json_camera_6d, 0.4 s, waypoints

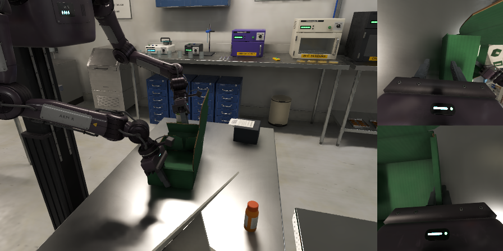R -72 197 822, 42 85 30, -20 41 -89, 9. L -10 10 1066, 18 96 -19, -16 -16 -97, 53. Base. Camera 544, -1 -91 -42
{"right": {"position": [-0.072, 0.197, 0.822], "rotation": [0.886, -0.315, -0.340, -0.195, 0.412, -0.890], "gripper": 0.009}, "left": {"position": [-0.010, 0.010, 1.066], "rotation": [0.971, -0.207, -0.120, -0.155, -0.163, -0.974], "gripper": 0.053}, "base": [0.000, 0.000, 0.000]}

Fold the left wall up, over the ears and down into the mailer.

{"right": {"position": [-0.075, 0.209, 0.829], "rotation": [0.868, -0.346, -0.357, -0.200, 0.415, -0.888], "gripper": 0.004}, "left": {"position": [-0.021, 0.028, 1.011], "rotation": [0.971, -0.209, -0.119, -0.156, -0.171, -0.973], "gripper": 0.053}, "base": [0.000, 0.000, 0.000]}
